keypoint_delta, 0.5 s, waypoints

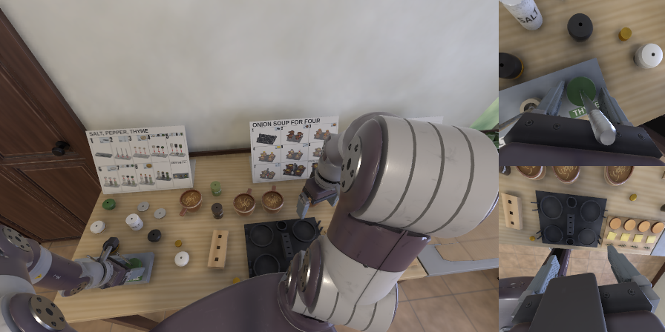R 193 532 324, 1 100 0, 92 -1 38, 94. L -413 795 239, 17 90 39, 91 1 -41, 65. Base. Head -22 48. Camera 1705, 0 74 67, 100 0 0

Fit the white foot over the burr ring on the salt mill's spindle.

R500500500 L499459502499500497499501497 B500500500
